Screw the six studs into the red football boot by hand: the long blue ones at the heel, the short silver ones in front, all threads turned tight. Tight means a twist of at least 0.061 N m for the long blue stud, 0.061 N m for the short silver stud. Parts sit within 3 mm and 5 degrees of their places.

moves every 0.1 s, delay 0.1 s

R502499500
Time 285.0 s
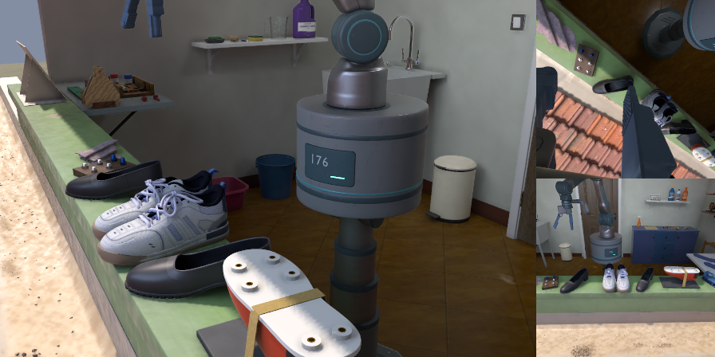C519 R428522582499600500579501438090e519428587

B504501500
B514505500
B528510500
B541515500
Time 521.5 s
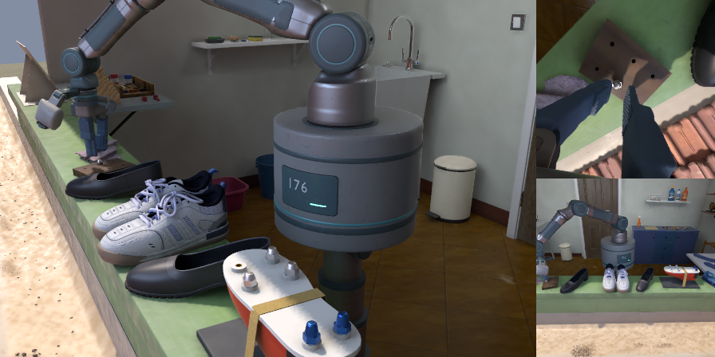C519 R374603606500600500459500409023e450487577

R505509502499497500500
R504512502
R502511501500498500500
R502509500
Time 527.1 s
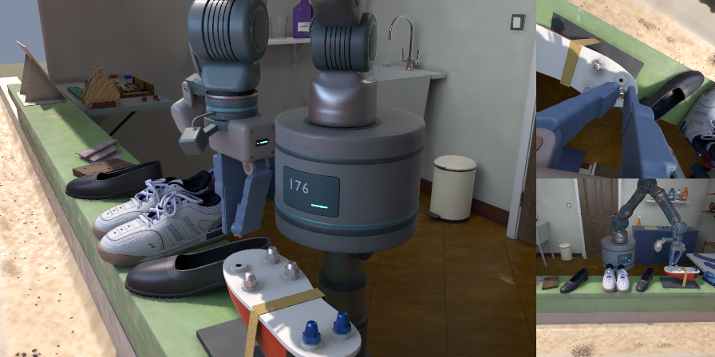C519 R487572408500600500438499578012e514450478

R502500497
hold
hold
hold
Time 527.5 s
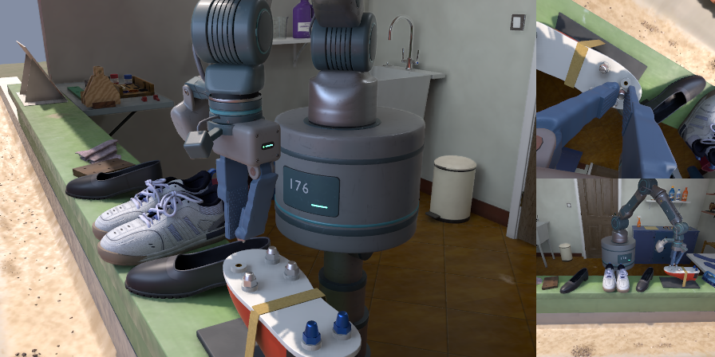C519 R487573406500600500437500577012e514451477

hold
hold
R499499502
R498499503
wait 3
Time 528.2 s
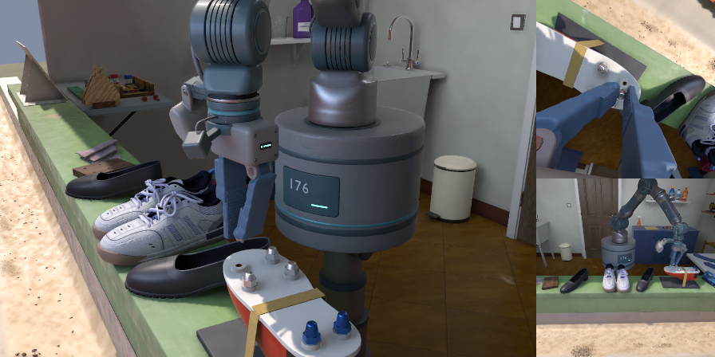C519 R487573407500600500437500577012e514451477

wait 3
R499504502501500500500
R497510503502500501500
R497514503503500502500
R498514502
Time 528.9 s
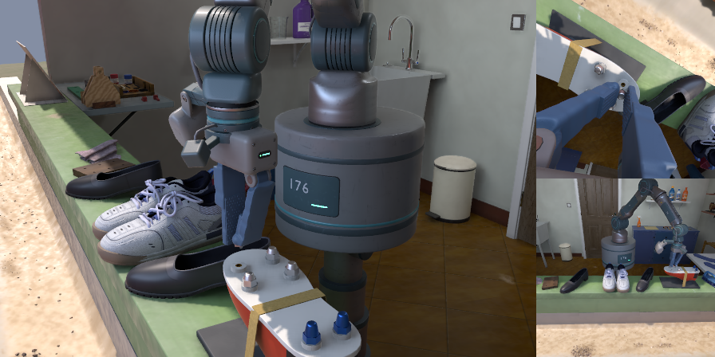C519 R486576407499600502437498577012e514452476

R500512502501500501500
R500508502
R500505502
R500503502
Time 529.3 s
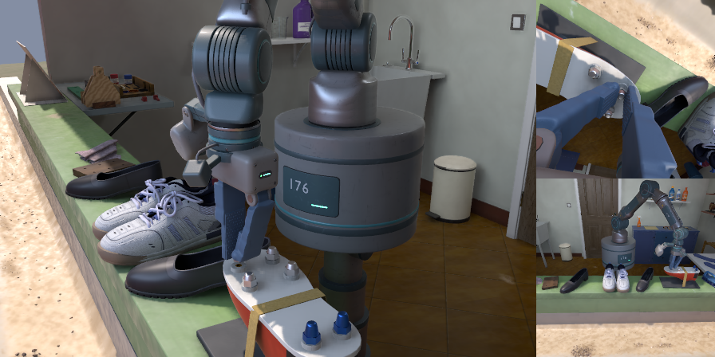C519 R486581407498600504437496577012e513455473

R499502501
R500501501
hold
hold
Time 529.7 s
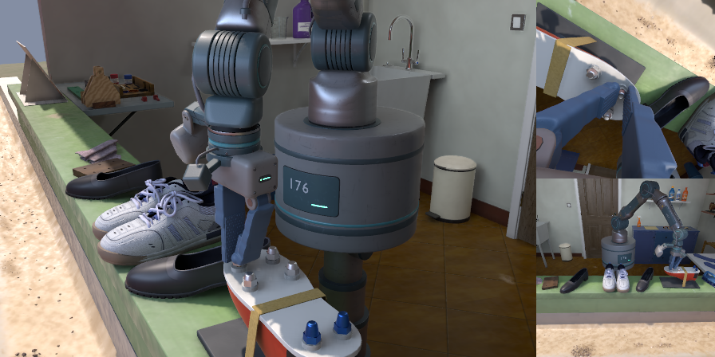C519 R486582407498600504437495577011e513456473

R501500501500512500500
R502500502500526500500
R503500502499542500500
R504500502498553500496
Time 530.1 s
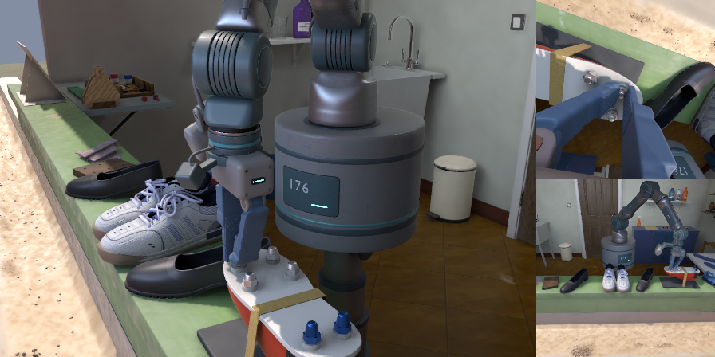C519 R486582408498600505458495590011e513456472

R505500502498559500508
R505500501498560501500
R504500500498560501500
R504501500498560501500
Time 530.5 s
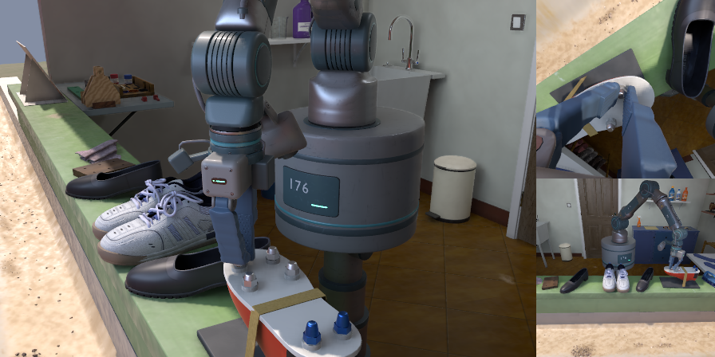C519 R488582407501600502550498587011e513455473

R503501499499560501500
R503501499499559501500
R502501499499559501500
R501501499500560501500
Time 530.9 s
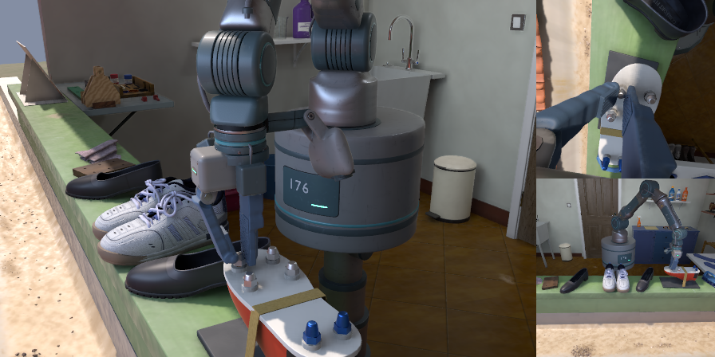C519 R489582406500600500598500518012e514455473

R500501499500560500500
R500501499500560500500
R499501499500560501500
R498501500500560501500
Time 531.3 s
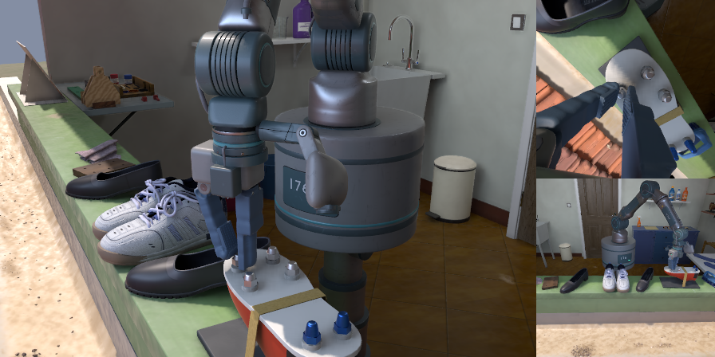C519 R488582404500600500577500436012e513456472

R498501501500560501500
R497501501500560500500
R497501502501560501500
R497501503501560501500
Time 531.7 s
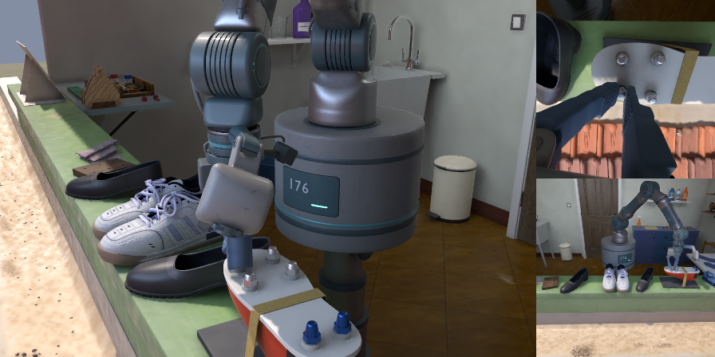C519 R487582404500600499511499401012e513456472

R498501504501559501500
R498501504500559500500
R499501505501560500500
R499501505501558500500
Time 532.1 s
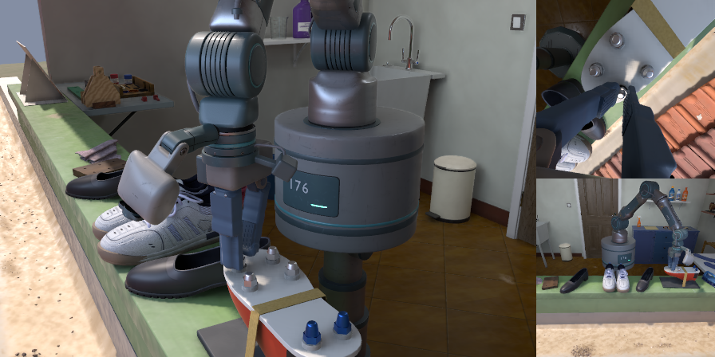C519 R485582405500600499431499427012e512456473

R500501505501548500500
R501501504501535500500
R501501503501519500500
hold
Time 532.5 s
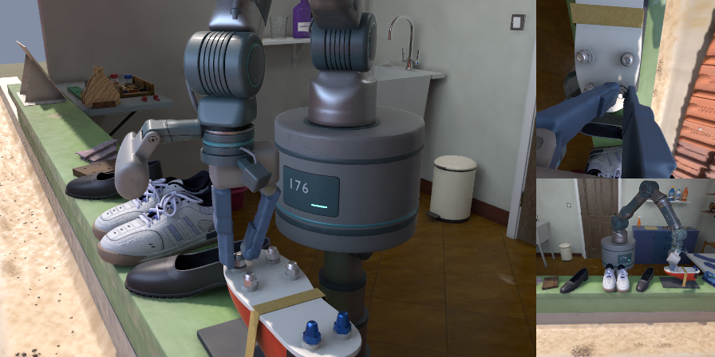C519 R485582406500600499402500483012e512456473

hold
hold
R500499501500500500500
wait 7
R500499501500500500512
hold
hold
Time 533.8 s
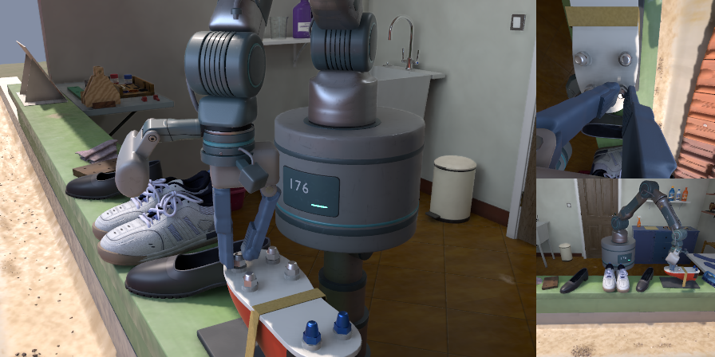C519 R485582406500600500401500483012e512456473

hold
hold
hold
R500498502500498500500
R499498501500491499500
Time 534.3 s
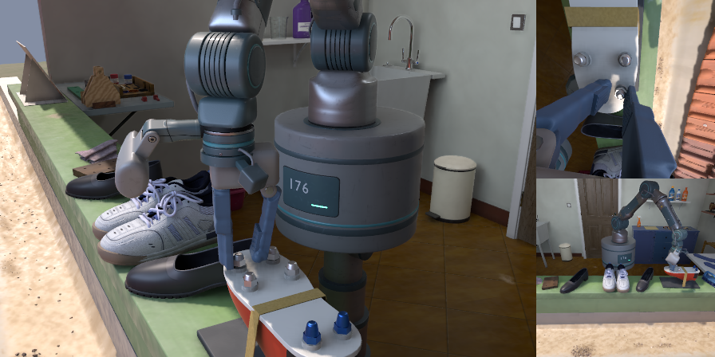C519 R485582405500600500401500483024e512456473

R499499500500480499500
R500499498500462500500
R502498497500447500500
R504498497500441499500
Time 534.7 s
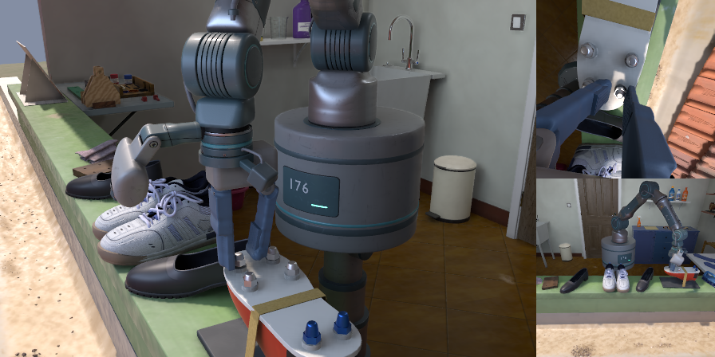C519 R485582405500600500411500454024e511456472

R504498498499439499500
R505499499499439499500
R506499501499439499500
R506499502500439499500
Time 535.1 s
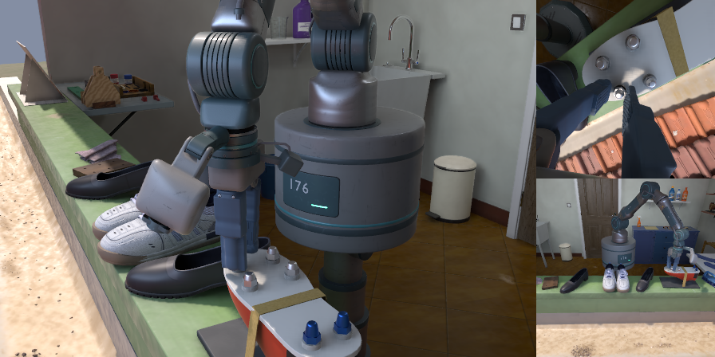C519 R486582403500600500479500402024e512457472

R505498503500439500500
R505498504499440499500
R504498505499440499500
R503499507500439499500
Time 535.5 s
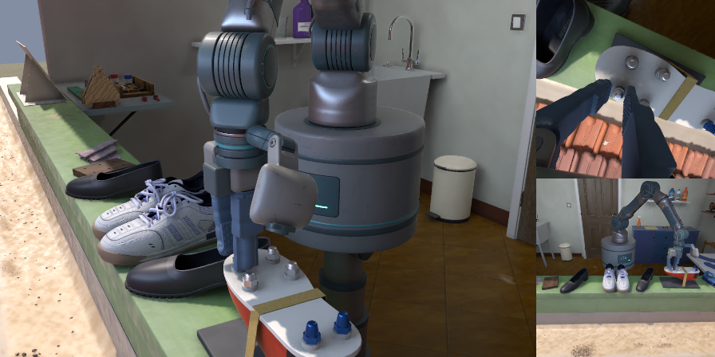C519 R489582404500600500563500422024e514456472

R502499507500439499500
R501499507500439499500
R499498508500439499500
R498498507500439500500
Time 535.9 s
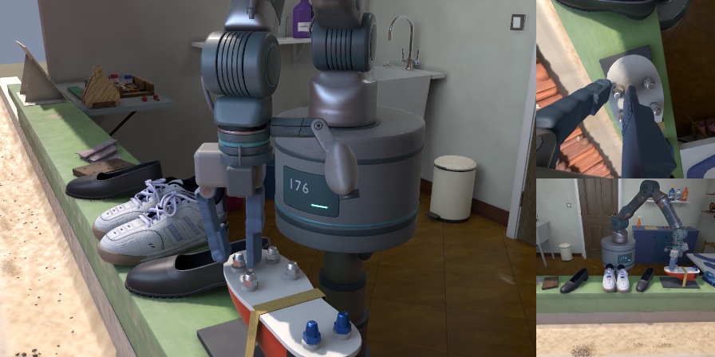C519 R490582406500600500600500501024e514455473

R497498506500440500500
R496499506500440500500
R495499505500439499500
R495499504500439499500
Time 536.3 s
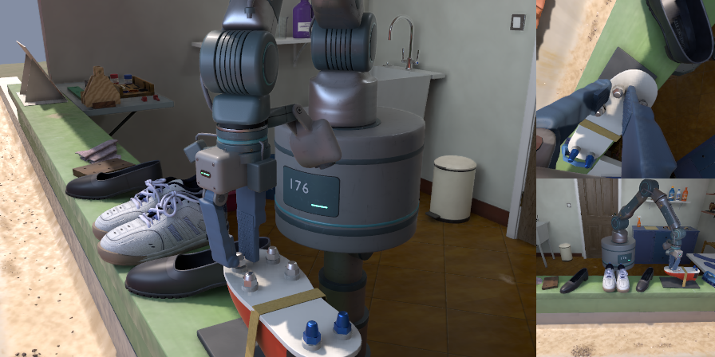C519 R489582408500600500563500578024e514454474

R495499502500439500500
R494499501500439500500
R494498500500443500500
R497499499500456500500
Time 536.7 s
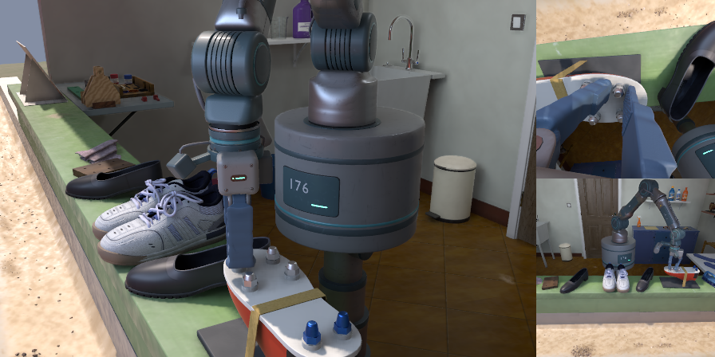C519 R486582409500600500478500598024e512454474

R500499498500472500486
R501500499500486500500
R500500500
hold
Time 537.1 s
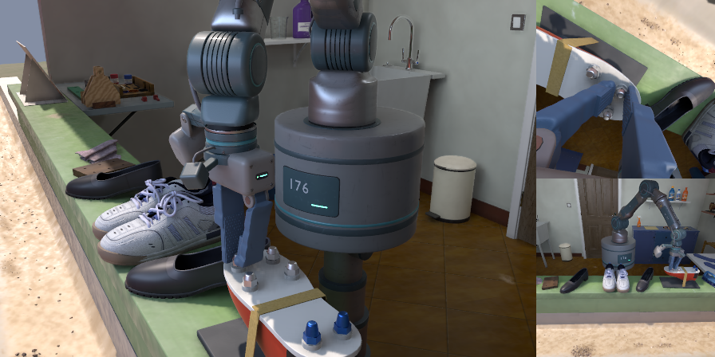C519 R486582408500600500436500577012e512455474

R500501501499501500497
R500501501499501500497
hold
hold
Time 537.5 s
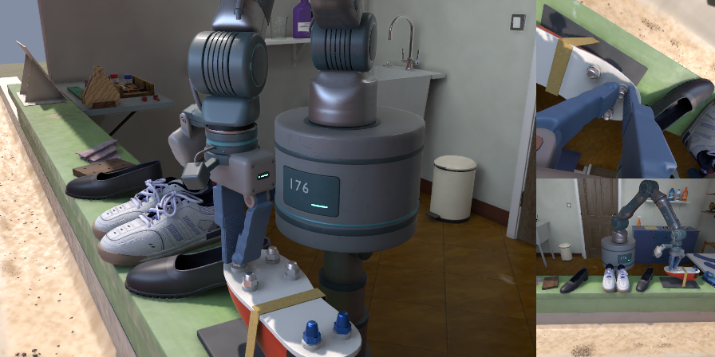C519 R486582407500600500436500577012e512455474

hold
R500500502499512500500
R501500503500527500500
R502500503500543500500
R503500503499553500500
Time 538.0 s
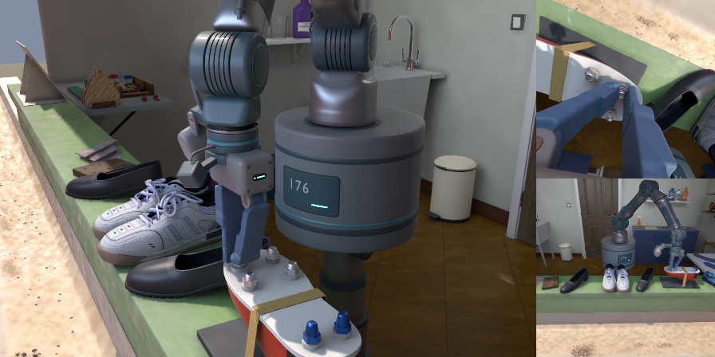C519 R486582408500600500451500587012e512455474

R503500502499559500500
R503500502500561500500
R503500501500561500500
R503500501500560501500
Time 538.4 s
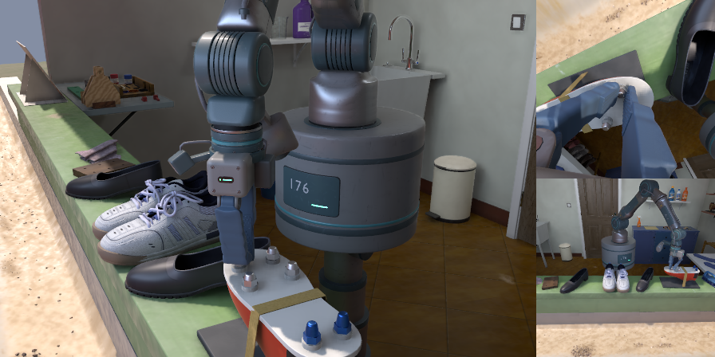C519 R488582407500600500540500592012e513454474

R502500501500560501500
R502500500500560500500
R501500500500560500500
R501500500500561500500
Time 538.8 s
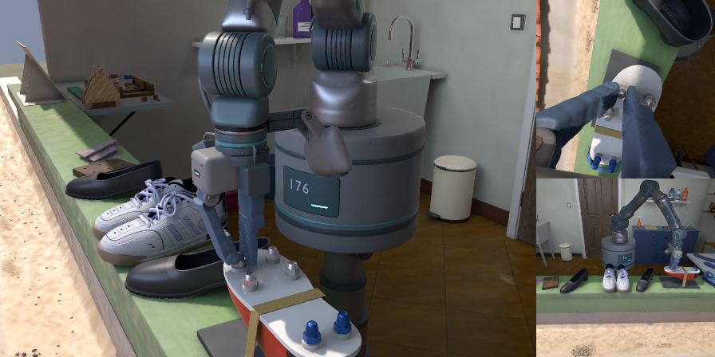C519 R489582406500600500592500539012e513455473

R500500500500561501500
R499500500500560501500
R499500501500560501500
R498500501500561501500
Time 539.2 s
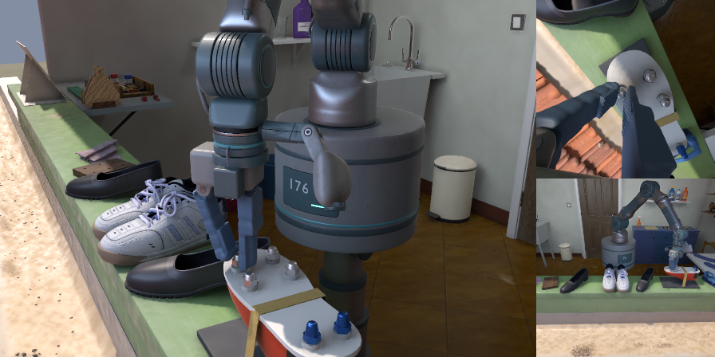C519 R488582405500600500589500455012e513456473

R498500502500561501500
R498500502500560501500
R498500503501560500500
R498500503501560500500
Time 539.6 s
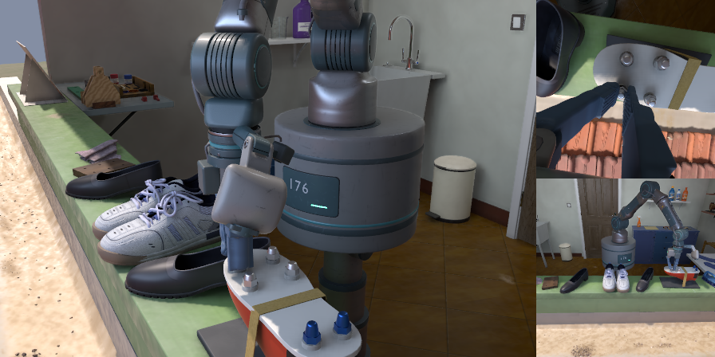C519 R487582404500600499523499403012e513456472

R498500504501561501500
R498500505501561501500
R499500505501560501500
R499500505501558500500
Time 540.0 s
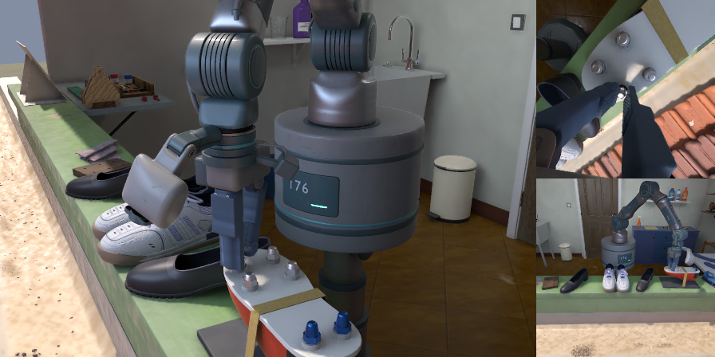C519 R485582404500600499440499420012e512456473

R500500505501548500500
R501500504501535500512
R501500503501520500500
hold
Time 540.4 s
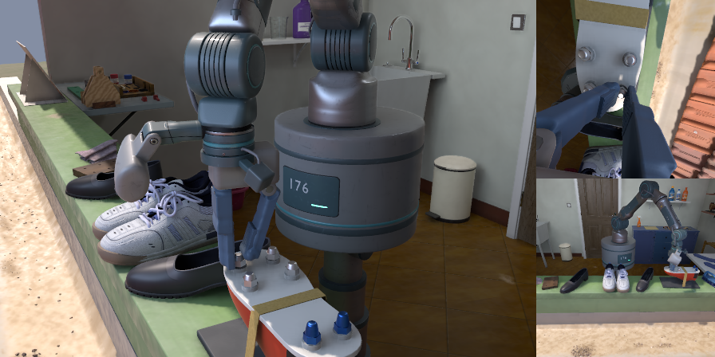C519 R485582406500600499402500480012e512456473

hold
R501500501500499500500
R500499500500492500500
R499498499500481499500
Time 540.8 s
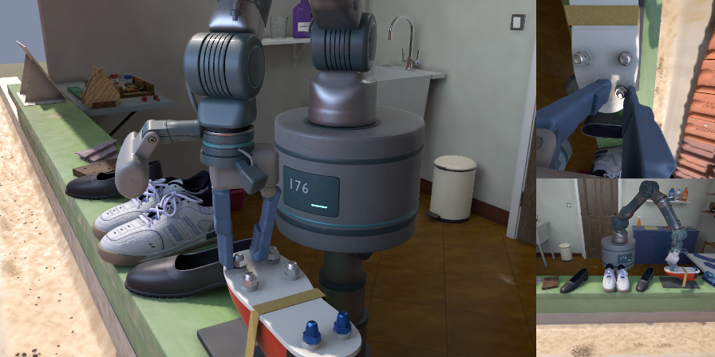C519 R485583406500600500402499482024e512456473

R499497498500464499500
R501497497500449499500
R504498497500441500500
R505499498499439500500
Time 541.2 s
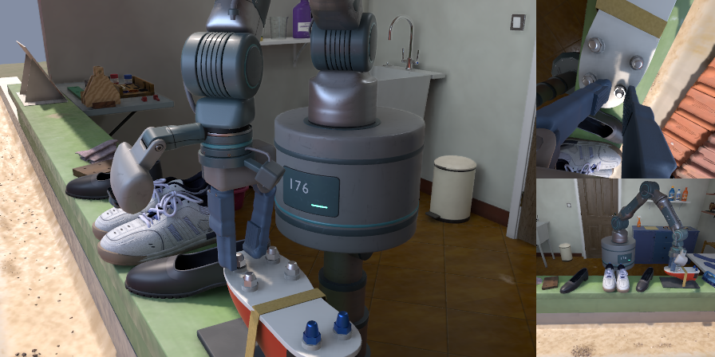C519 R485582404500600500428500430024e512457472

R505499500499439499500
R505498500500439499500
R506498501500439499500
R506499503499439499500
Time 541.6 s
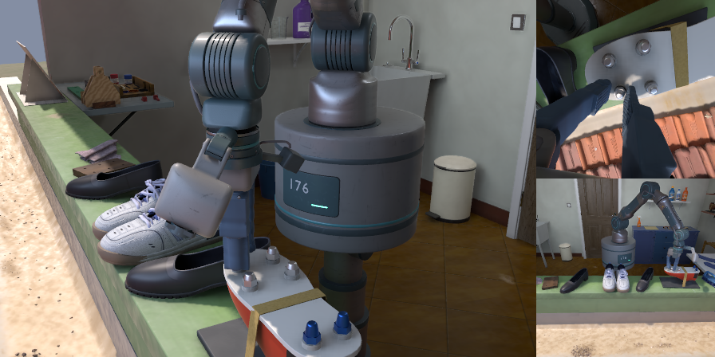C519 R487582403500600500499500400024e513457472

R505499505499439499500
R504498505500439499500
R503499506500439499500
R502499507500439499500
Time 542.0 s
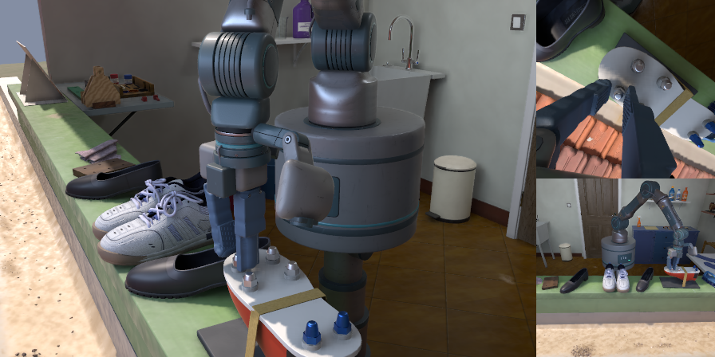C519 R489582404500600500584500446024e514455472

R501499508500440499500
R500498508500440499500
R498499507500439499500
R497499506500439500500
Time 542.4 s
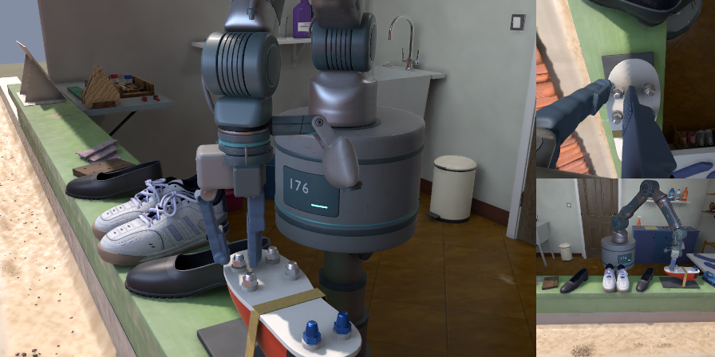C519 R490582407500600500598500520024e514454473

R496499505500439500500
R496498505500439499500
R495498504500439499500
R494499503500439500500
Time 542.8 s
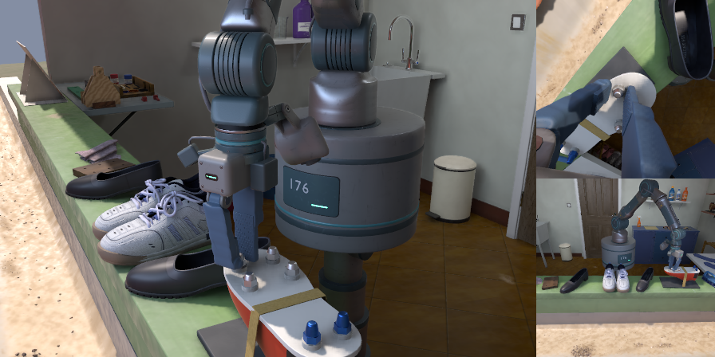C519 R488582408500600500545500589024e513454474

R494499501499440500500
R495499500500442500500
R497499499500455500500
R499499498500470500486
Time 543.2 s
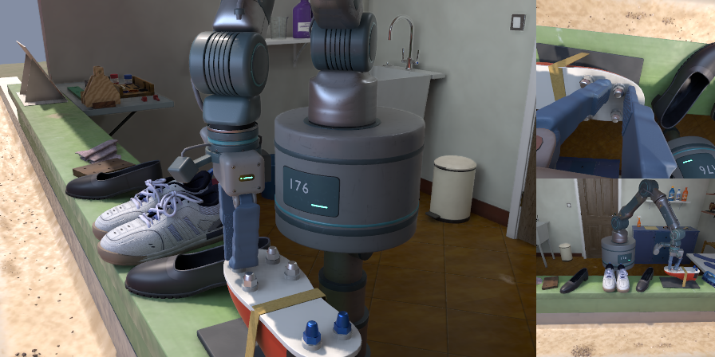C519 R486582409500600500460500592024e512454474

R500500498500485500500
hold
R500501502499500500496
hold
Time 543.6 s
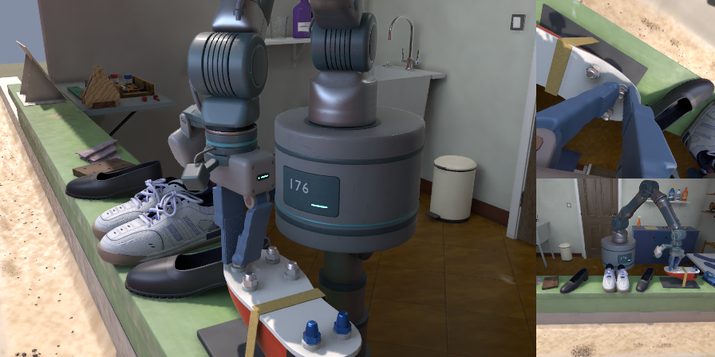C519 R486582407500600501436500577012e512455474

hold
hold
hold
R501501502500512500500
R501501503500527500500
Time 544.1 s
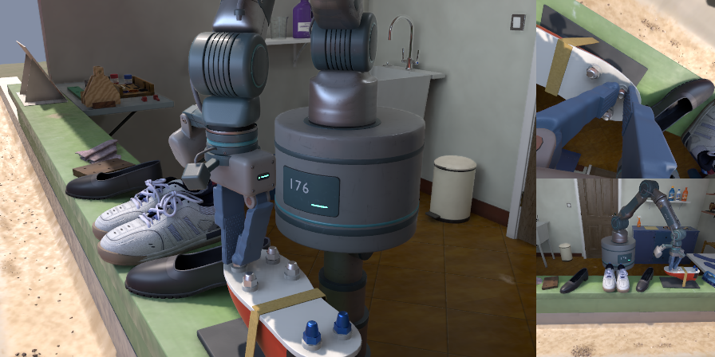C519 R486582407500600500436500577012e512455474

R502501503500542500500
R503501503499553500500
R503501502499559500500
R503501502500561500500
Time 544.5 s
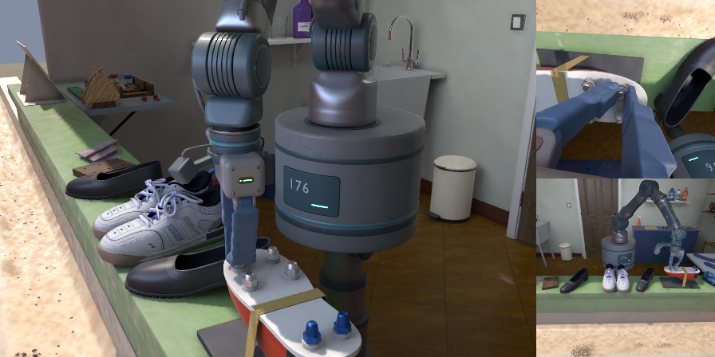C519 R487582408500600500496500600012e513454474

R503501501500561500500
R503501501500561500500
R502500500500560501500
R502500500500560501500
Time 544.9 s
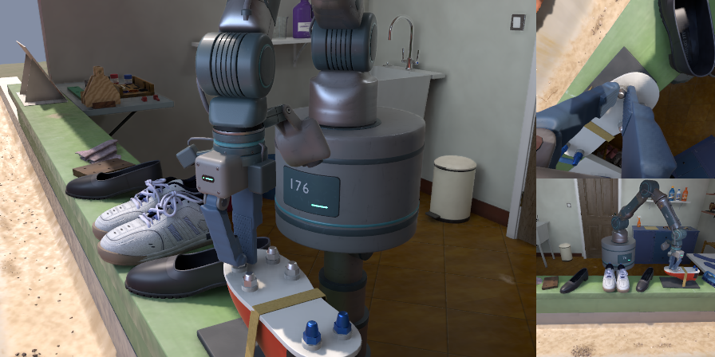C519 R488582407500600500567500574012e513455473

R501500500500561501500
R501500500500561501500
R500500500500560501500
R499500500500560501500
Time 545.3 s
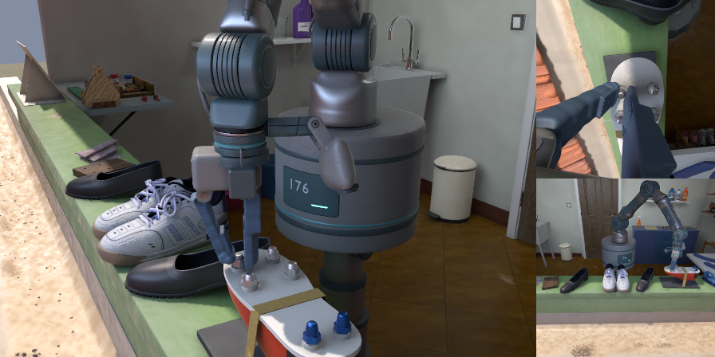C519 R489582405500600500600500497012e513455473

R499500501500561501500
R498500501500561501500
R498500502501561501500
R498500502501561501500
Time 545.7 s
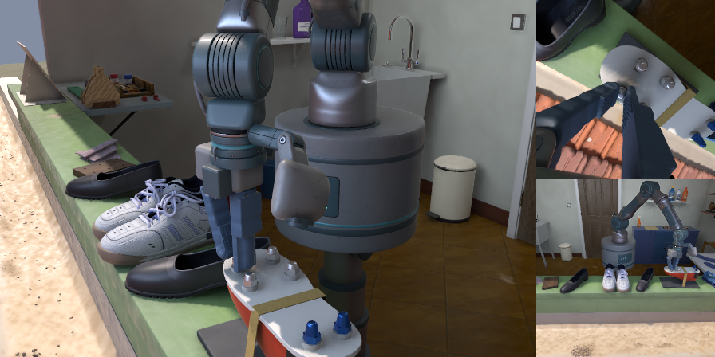C519 R488583404501600499562499421012e513456472

R498500503501560501500
R498500503501560501500
R498500504501561501500
R498500504501561500500
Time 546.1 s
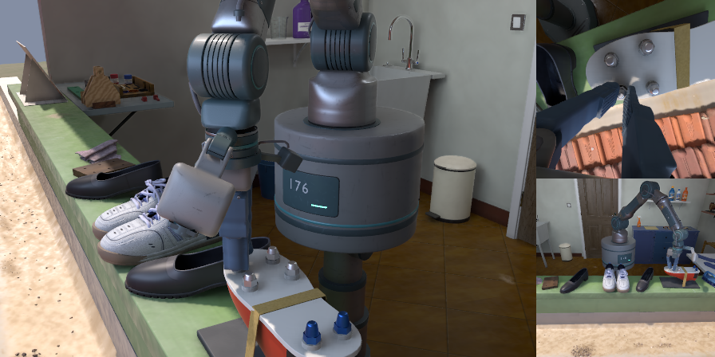C519 R486583404500600499480499402012e512456472

R499500505501560500500
R499500505501558500500
R500500505501549500500
R501500504501536500512
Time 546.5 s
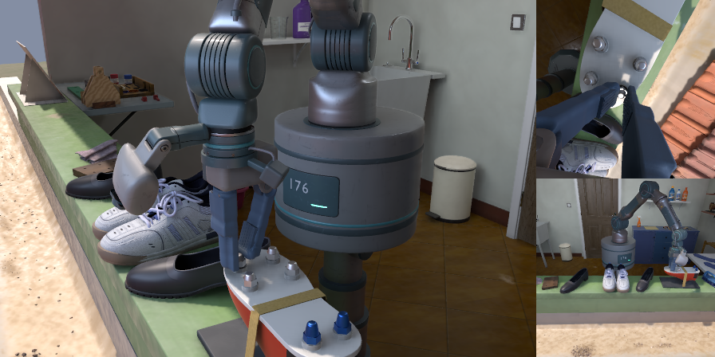C519 R485583405500600499412499452012e512456473

R501500503501520500500
hold
hold
hold
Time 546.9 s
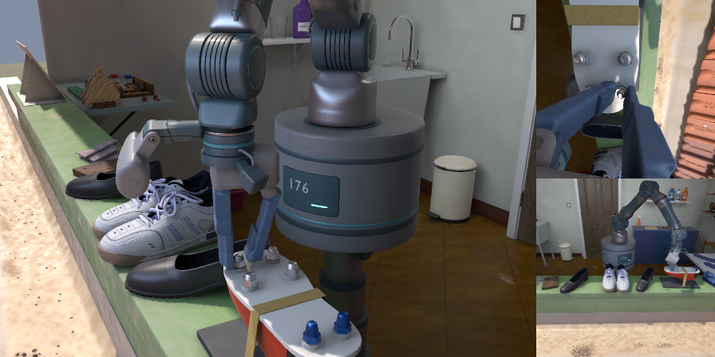C519 R485583406499600500401499483024e512456473

hold
R501500501500499499500
R500499500500492499500
R499498499500482500500
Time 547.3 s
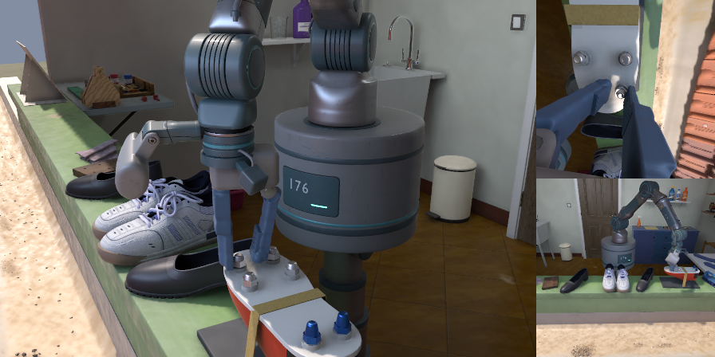C519 R485583406500600500402500482024e512456473

R499497498500464500500
R501497497500448499500
R503498497500441499500
R505499498499439500500
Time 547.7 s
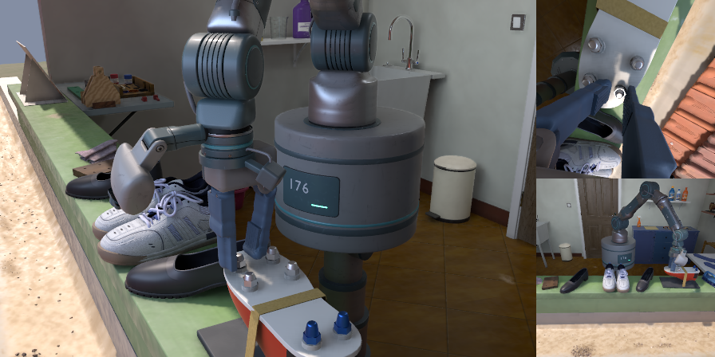C519 R485582404500600500421500438024e511457472

R506499500499439499500
R506498501499439499500
R505498501499439499500
R506499502500439499500
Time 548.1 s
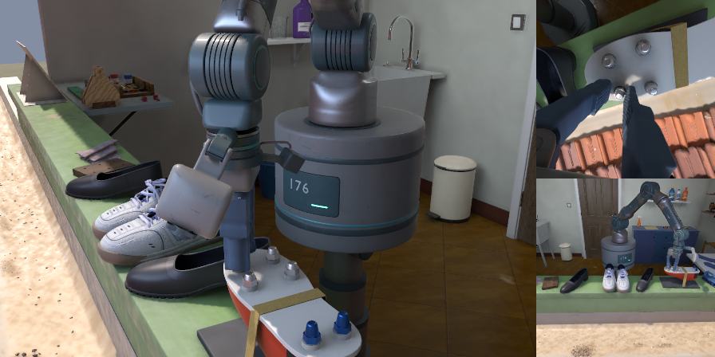C519 R487582403500600500510500401024e513457472

R505499504500440500500
R504499505500440499500
R503498507500439499500
R502499507500439499500
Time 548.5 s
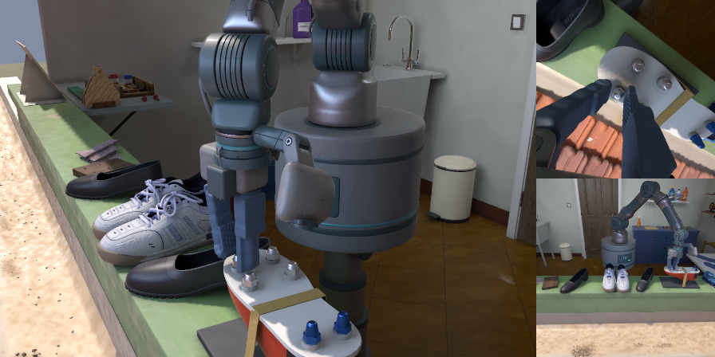C519 R489582404500600500577500436024e514456472

R501499507500439499500
R500499508500439499500
R498499508500439499500
R497498507500440499500
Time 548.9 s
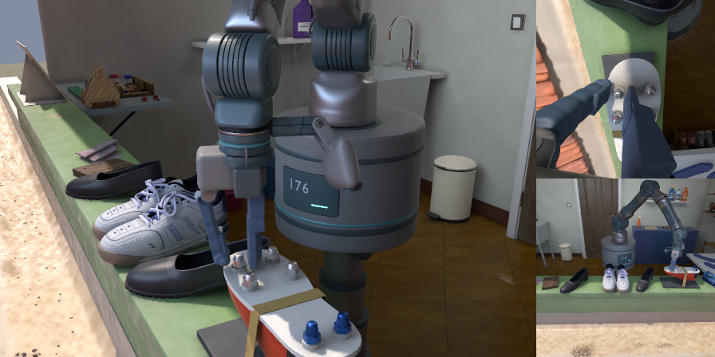C519 R490583407500600500598500521024e514455473

R496498505500440499500
R495499505500439500500
R495499504500439500500
R495499503500439500500
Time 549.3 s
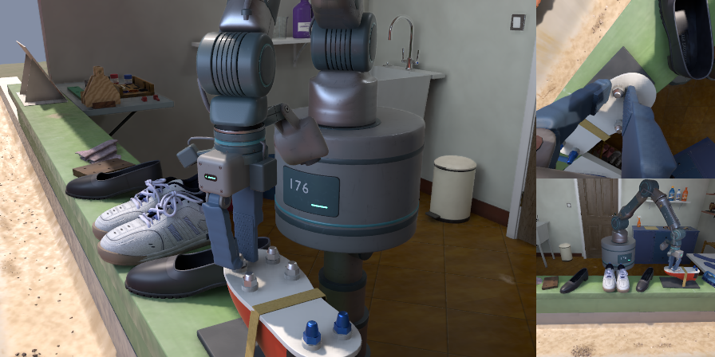C519 R488583409500600500535500594024e513454474

R494499501500439499500
R494499500500442499500
R497499498499455500500
R500499498499470500486
